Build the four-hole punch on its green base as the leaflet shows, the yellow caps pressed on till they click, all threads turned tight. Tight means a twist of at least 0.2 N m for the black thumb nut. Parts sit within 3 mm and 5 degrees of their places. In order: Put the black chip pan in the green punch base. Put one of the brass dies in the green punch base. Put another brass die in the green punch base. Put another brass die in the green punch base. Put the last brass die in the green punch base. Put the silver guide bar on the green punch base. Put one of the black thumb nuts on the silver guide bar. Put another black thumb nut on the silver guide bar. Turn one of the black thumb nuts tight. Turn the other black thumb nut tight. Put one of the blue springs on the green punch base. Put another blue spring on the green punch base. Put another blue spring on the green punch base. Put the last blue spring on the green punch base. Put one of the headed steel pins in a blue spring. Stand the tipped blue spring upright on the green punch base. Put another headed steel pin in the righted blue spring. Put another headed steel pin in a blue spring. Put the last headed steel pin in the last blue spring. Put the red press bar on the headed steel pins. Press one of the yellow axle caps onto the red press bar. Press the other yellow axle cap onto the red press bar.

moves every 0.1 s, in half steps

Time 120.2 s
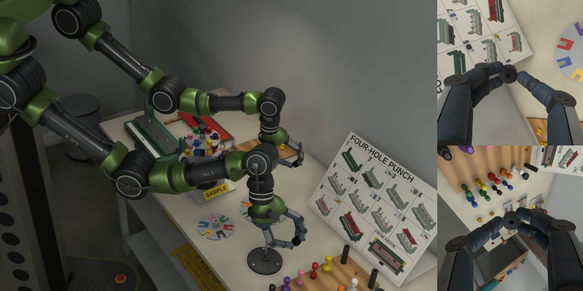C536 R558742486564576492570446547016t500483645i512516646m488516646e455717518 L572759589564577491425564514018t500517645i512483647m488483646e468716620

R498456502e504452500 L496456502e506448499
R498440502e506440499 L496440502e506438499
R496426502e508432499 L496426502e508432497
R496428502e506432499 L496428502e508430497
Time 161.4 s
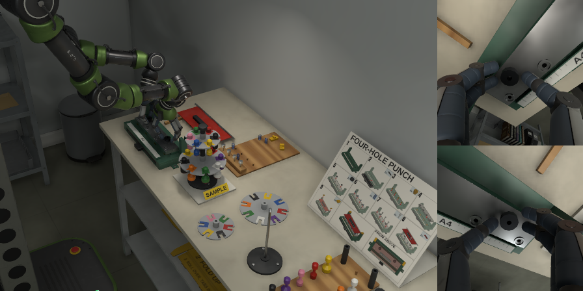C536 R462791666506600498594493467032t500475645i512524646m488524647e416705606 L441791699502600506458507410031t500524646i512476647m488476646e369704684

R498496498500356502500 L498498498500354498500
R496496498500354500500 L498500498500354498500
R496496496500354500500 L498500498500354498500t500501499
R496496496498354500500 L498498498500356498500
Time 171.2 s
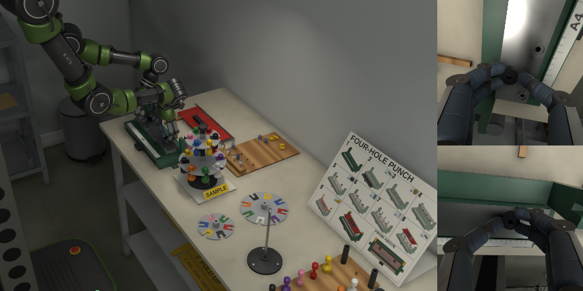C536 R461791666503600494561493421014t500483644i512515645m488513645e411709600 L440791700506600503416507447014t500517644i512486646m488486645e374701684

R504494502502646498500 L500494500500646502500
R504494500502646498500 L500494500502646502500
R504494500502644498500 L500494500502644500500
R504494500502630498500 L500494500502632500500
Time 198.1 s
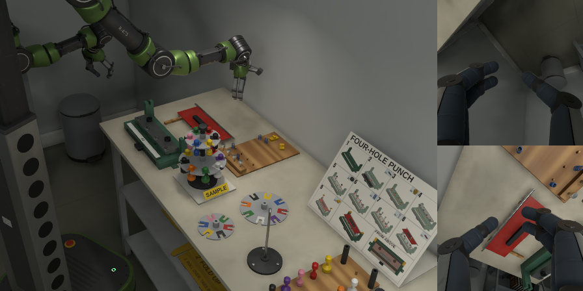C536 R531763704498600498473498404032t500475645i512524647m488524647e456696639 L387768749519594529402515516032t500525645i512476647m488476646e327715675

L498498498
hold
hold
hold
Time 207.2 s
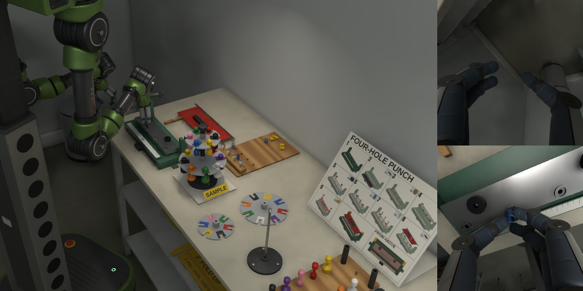C536 R438788687505600495529494404001t500490645i512512647m488505645e404749596 L387802749519594528402515516032t500525645i512476647m488476646e327749675

R498506496
R498506498
R498506498
hold
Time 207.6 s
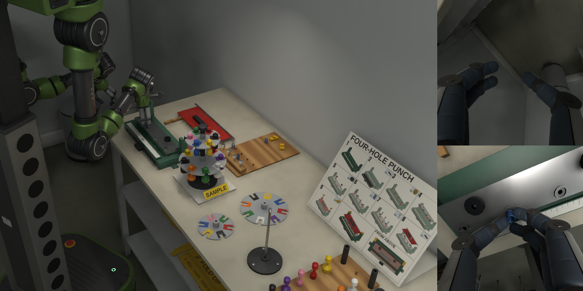C536 R438789687506600495529493405001t500490645i512512647m488505645e405749596 L387802749519594528402515516032t500525645i512476647m488476646e327749675

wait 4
R498500498
R498502500502500498500
R498504500
R500504498
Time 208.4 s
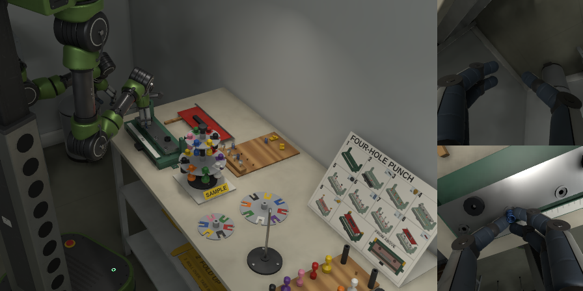C536 R438789687507600495529493405001t500490645i512512647m488505645e404749596 L387802749519594528402515516032t500525645i512476647m488476646e327749675

R500504498
hold
hold
hold
Rt500502499i500495498
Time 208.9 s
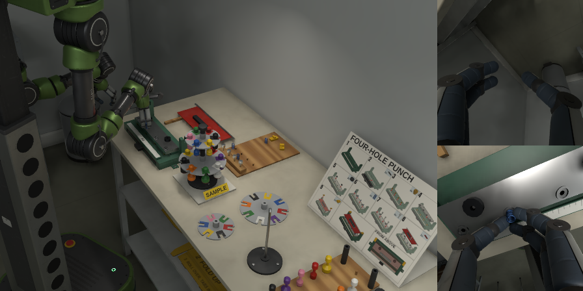C536 R438790687507600495529493404001t500490645i512512647m488505645e404749595 L387802749519594528402515516032t500525645i512476647m488476646e327749675

Rt500501500i500498500
R500500498t500499500i500501500m500501500
Rt500498500i500502500m500503500
Rt500497500i500503500m500504500
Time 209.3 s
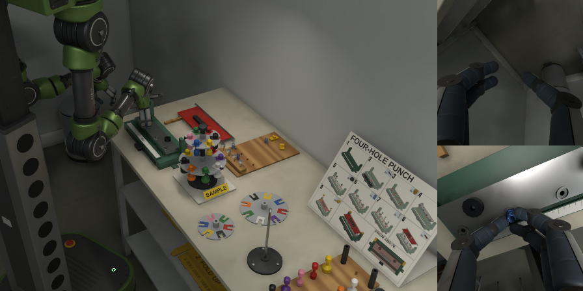C536 R438790687507600495529493404004t500489645i512514647m488506645e404749595 L387802749519594528402515516032t500525645i512476647m488476646e327749675

Rt500496500i500504500m500505501
Rt500492500i500506499m500510501
Ri500504499m500509501
Rm500507501
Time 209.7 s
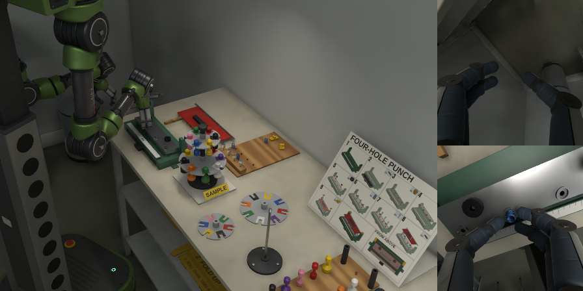C536 R438790687507600495529493404015t500483645i512518647m488513646e404749595 L387802749519594528402515516032t500525645i512476647m488476646e327749675

hold
Rm500502500
hold
R498498498m500501500
R498494498
R498488498
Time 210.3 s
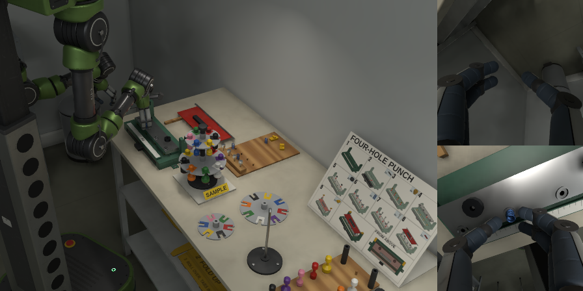C536 R438790687507600495529493404022t500480645i512519647m488518646e404749595 L387802749519594528402515516032t500525645i512476647m488476646e327749675

R498480498
R500474500
R500466500
R506464499
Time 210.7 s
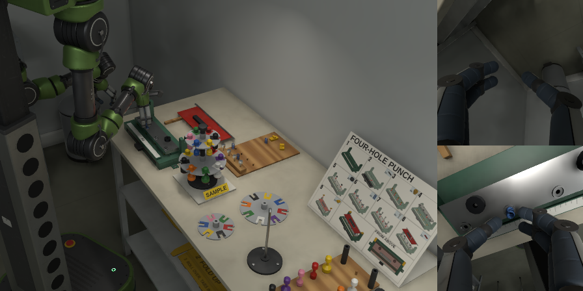C536 R438787687507600495529494404022t500480645i512519647m488519646e404749596 L387802749519594528402515516032t500525645i512476647m488476646e327749675

R540466497500506498500
R582472497499514494500
R622480496497522492500
R646488495495528490500
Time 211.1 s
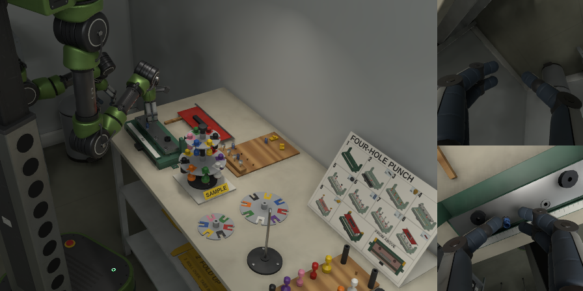C536 R447782687509599495524493403022t500480645i512519647m488519646e406749601 L387802749519594529402515516032t500525645i512476647m488476646e327749675

R658496496491532493500
R662502496490536495500
R664506496488536499500
R664508496488538503500
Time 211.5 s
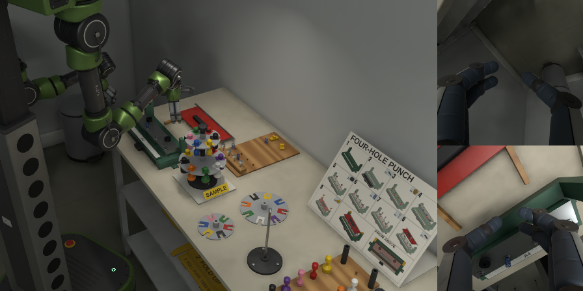C536 R472782687509599488506488401022t500480645i512519647m488519646e414749612 L387802749519594528402515516032t500525645i512476647m488476646e327749675

R664510494490538505500
R664512494491538507500
R664512494493536507500
R664512494495534508500
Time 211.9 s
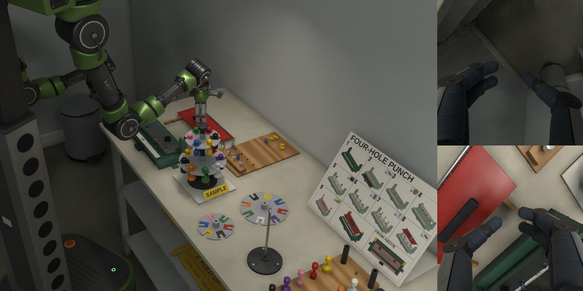C536 R498784686502598482486482403022t500480645i512519647m488519646e430746624 L387802749519594528402515516032t500525645i512476647m488476646e327749675

R664512494499534508500
R664514492503532508500
R662516492508530505500
R662518494514526501500
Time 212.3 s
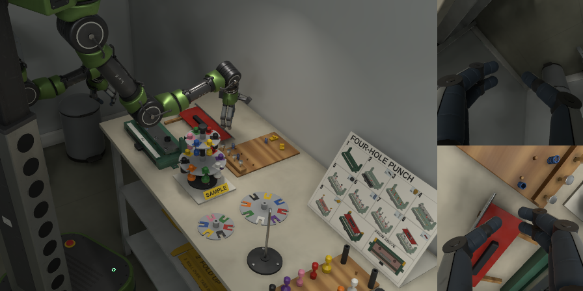C536 R523787685494598482470481406022t500480645i512519647m488519646e449737632 L387802749519594528402515516032t500525645i512476647m488476646e327749675

R660520494520524496500
R656520495523522490500
R638518494525520486500
R610514495521516484500
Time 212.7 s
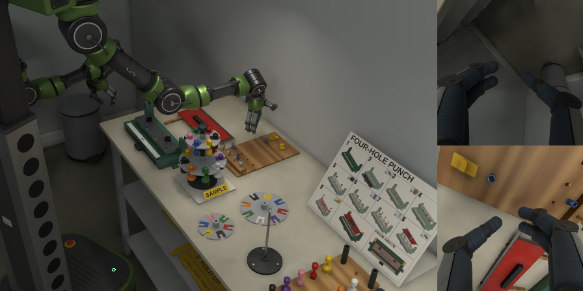C536 R548791685494600493459491409022t500480645i512519647m488519646e466725634 L387802749519594529402515516032t500525645i512476647m488476646e327749675

R570508496515510487500
hold
hold
hold
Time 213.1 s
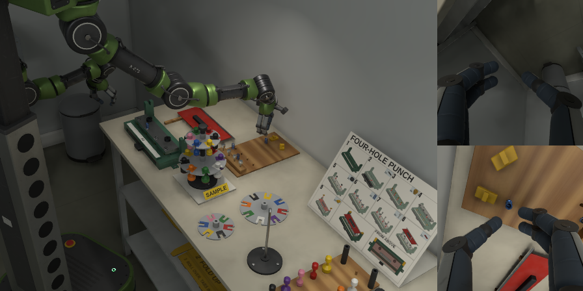C536 R557792684499600499454499411022t500480645i512519647m488519646e471721634 L387802749519594529402515516032t500525645i512476647m488476646e327749675

R498498500
hold
hold
R498512500
R498526500t500504499i500497499m500497499
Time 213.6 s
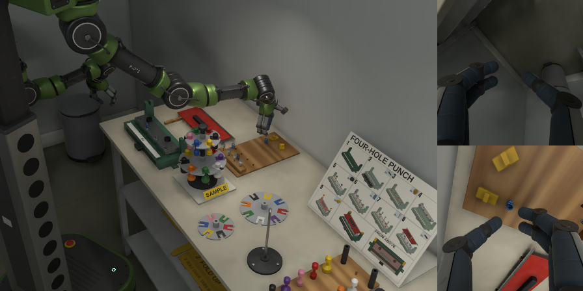C536 R557792684500600500454499411022t500480645i512519647m488519646e472721634 L387802749519594529402515516032t500525645i512476647m488476646e327749675

R498542500502500500500t500501500i500499500m500501500
R498546500t500503499i500498499m500498499
R498542498t500499501i500500501m500500501
R498532498
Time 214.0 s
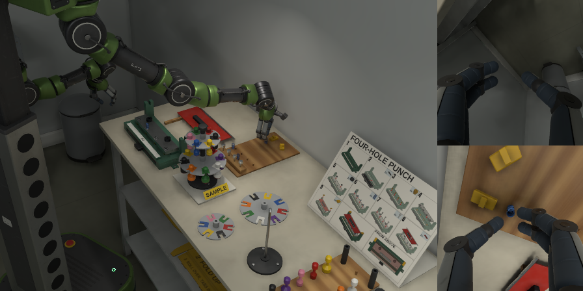C536 R558799684499600500454500411018t500482645i512518646m488517646e474718635 L387802749519594529402515516032t500525645i512476647m488476646e327749675

R496520498
hold
R496502500500500498500
hold
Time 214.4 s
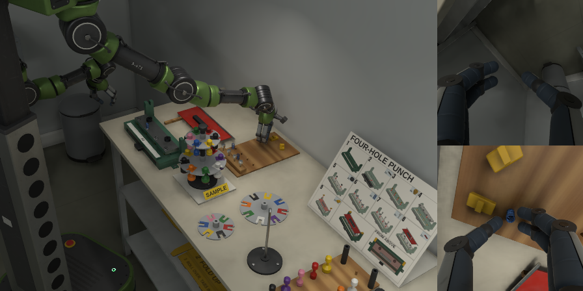C536 R558802684500600500454500411020t500481646i512518647m488518647e475716636 L387802749519594529402515516032t500525645i512476647m488476646e327749675

hold
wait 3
R496496498
R494494499
hold
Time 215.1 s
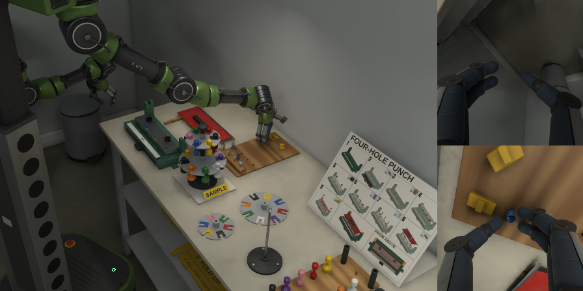C536 R558802685500600500454500411020t500481646i512518647m488518647e475717636 L387802749519594529402515516032t500525645i512476647m488476646e327749675

hold
R496496498
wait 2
Rt500506500i500494500m500494500
hold
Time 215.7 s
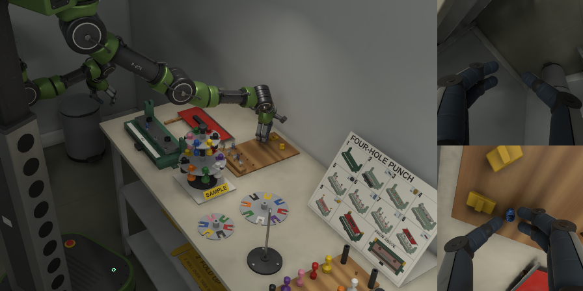C536 R557802684500600500454500411018t500482646i512517647m488517647e474717635 L387802749519594529402515516032t500525645i512476647m488476646e327749675

Rt500506500i500494500m500494500
Rt500506499i500494499m500494499
Rt500506499i500494499m500494499
Rt500501500i500499500m500494500
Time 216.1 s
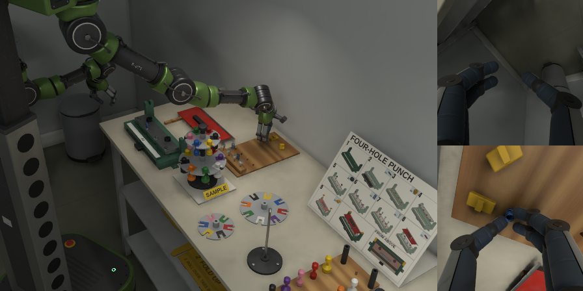C536 R557802684500600500454500411005t500489646i512512647m488509647e474717635 L387802749519594529402515516032t500525645i512476647m488476646e327749675

Rm500495500
Rt500503499i500496499m500500499
Rt500506498i500494498m500499499
Rm500500499
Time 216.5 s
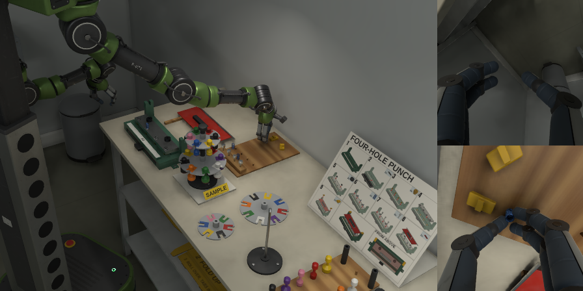C536 R557802684500600500454500411002t500489646i512512648m488506646e474717635 L387802749519594529402515516032t500525645i512476647m488476646e327749675

Ri500494498
hold
Rm500499500
hold
R496494498
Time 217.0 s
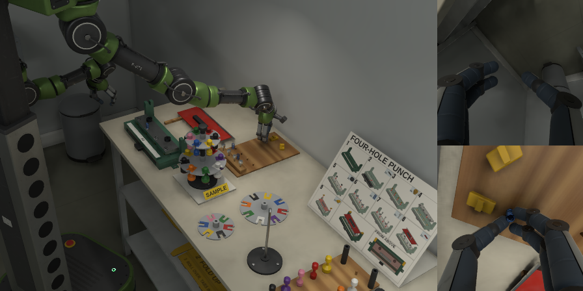C536 R557802684500600500454500411001t500490646i512512648m488505646e474717635 L387802749519594529402515516032t500525645i512476647m488476646e327749675

R496488498
R496476498
R498462500
R474456498498498504500
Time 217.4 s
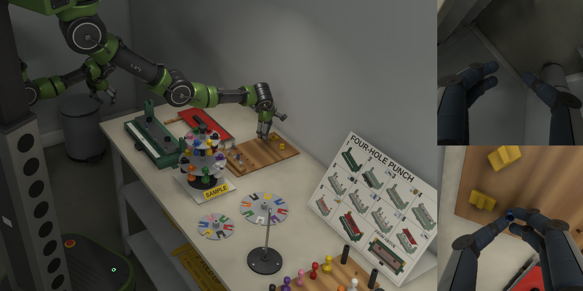C536 R557799684500600500454500411001t500490646i512512648m488505646e473719635 L387802749519594529402515516032t500525645i512476647m488476646e327749675

R433460492497496508500
R387468488493488513500
R354472484489480511500
R336472484486470505500
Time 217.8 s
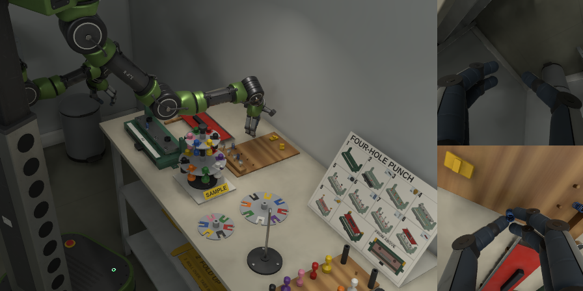C536 R541794683495600497461495408001t500490646i512512648m488505646e462730631 L387802749519594529402515516032t500525645i512476647m488476646e327749675

R328470485484462499500
R324468487485454493500
R324464489487448489500
R325462491491446485500
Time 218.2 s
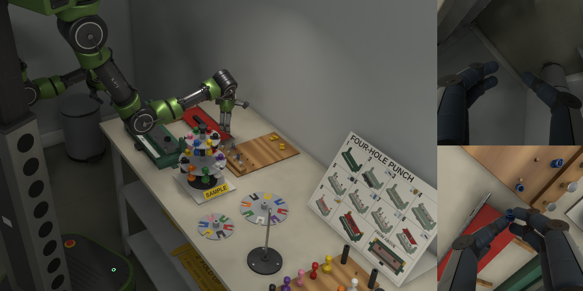C536 R515789681501599489483489402001t500490646i512512648m488505646e441742626 L387802749519594529402515516032t500525645i512476647m488476646e327749675

R324462489494444482500
R324462489499444484500
R326464485503446486500
R326470481505452490500
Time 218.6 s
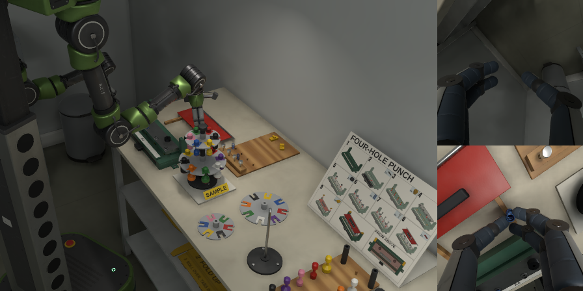C536 R492784680512599489507488401001t500490646i512512648m488505646e421749616 L387802749519594529402515516032t500525645i512476647m488476646e327749675

R327480475508458495500
R329494469506466503500
R332510464507474511500
R348524461506486520500
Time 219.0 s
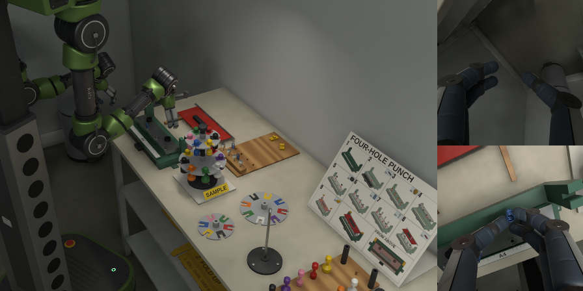C536 R463782675514599496528492404001t500490646i512512648m488505646e404749602 L387802749519594529402515516032t500525645i512476647m488476646e327749675

R372532463502494522500
R409528470500500520500
hold
R475508492
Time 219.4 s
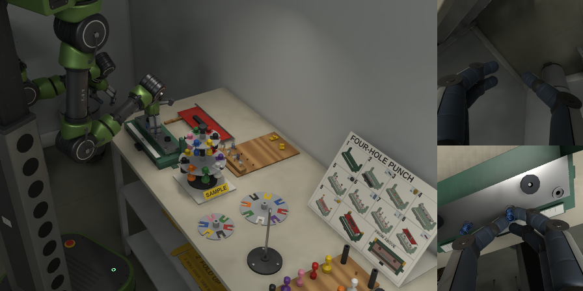C536 R449786670505600497530495405001t500490646i512512648m488505646e396748592 L387802749519594529402515516032t500525645i512476647m488476646e327749675

R492502497
hold
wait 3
R500500498
R502502500
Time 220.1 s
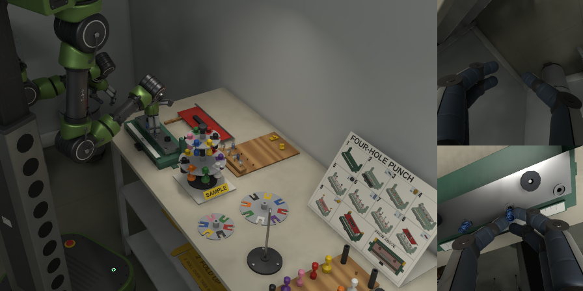C536 R448787670504600496530495405001t500490646i512512648m488505646e396747591 L387802749519594528402515516032t500525645i512476647m488476646e327749675

hold
hold
Ri500493497
hold
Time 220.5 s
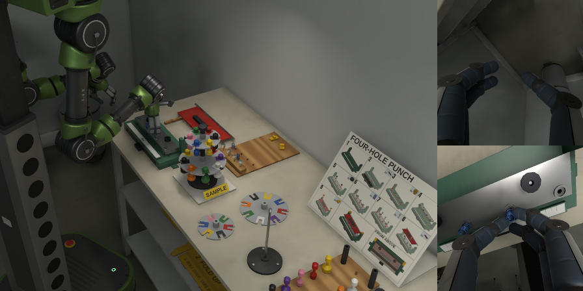C536 R448787670504600496530495405001t500490646i512512648m488505646e396748591 L387802749519594528402515516032t500525645i512476647m488476646e327749675

hold
R498504496500500502500
R498508496498500502500
R498510496
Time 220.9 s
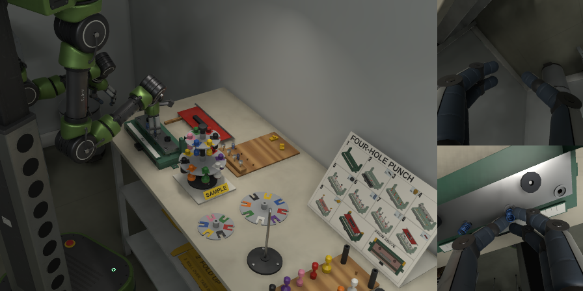C536 R448788670503600496530496405001t500490646i512512647m488505646e396748591 L387802749519594528402515516032t500525645i512476647m488476646e327749675

R498508498498500502500
hold
hold
hold
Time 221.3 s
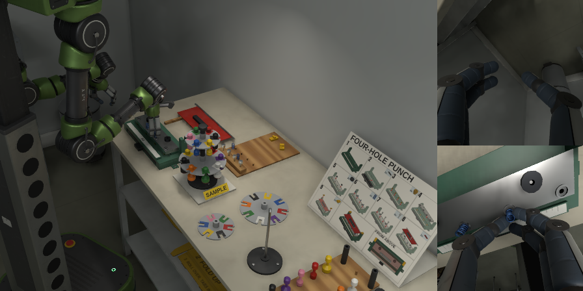C536 R448789670502600495530495405001t500490646i512512647m488505646e396748592 L387802749519594528402515516032t500525645i512476647m488476646e327749675

hold
R500500498500500498500
R500502498
R500504498
R500504498502500498500
R500504498
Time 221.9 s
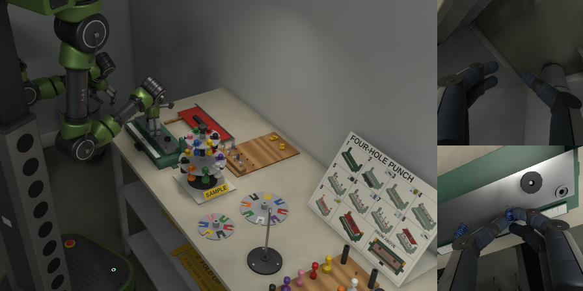C536 R448789670503600495530495405001t500490646i512512647m488505646e396748591 L387802749519594528402515516032t500525645i512476647m488476646e327749675

hold
R498502498
R498502498
hold
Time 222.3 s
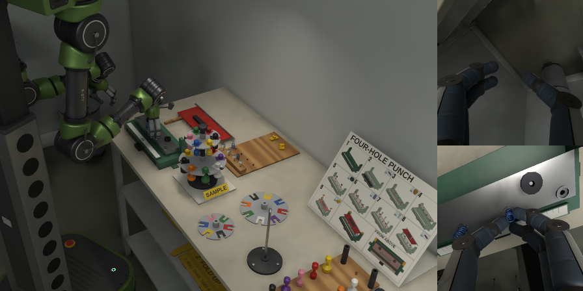C536 R448790670504600496529495405001t500490646i512512647m488505646e396747591 L387802749519594528402515516032t500525645i512476647m488476646e327749675

hold
hold
Rt500502499i500496499
Rt500499500i500500501
Rt500498500i500502500m500502500
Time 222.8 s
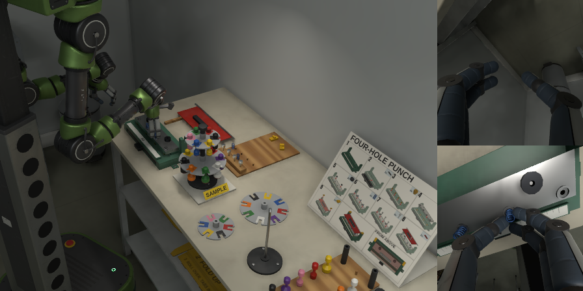C536 R448790670504600496530495405002t500490646i512512648m488505646e396747591 L387802749519594528402515516032t500525645i512476647m488476646e327749675

Rt500497500i500503500m500503500
Rt500496500i500504499m500505500
Rt500493500i500507500m500510501
Rt500493500i500505499m500511501
